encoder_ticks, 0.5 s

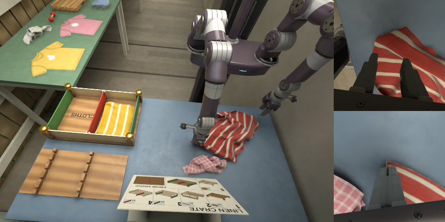R joints -10 56 33 64 -1 27 -86, 495 -110 848, -1 -1 -100, -99 -13 1, 2. L joints 21 5 69 108 -3 -1 -116, 252 262 916, 0 0 -100, 99 -14 0, 38. Torso joints 818. Base. Camera 864 -254 1644, -55 -5 -83, -18 98 6
1929,2682,2428,2779,2038,2356,1067,2,2287,2101,2832,3273,2013,2032,731,38,818,0,0,2048

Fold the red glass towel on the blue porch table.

1930,2683,2428,2778,2042,2356,1065,0,2287,2101,2832,3273,2013,2032,731,38,818,0,0,2048
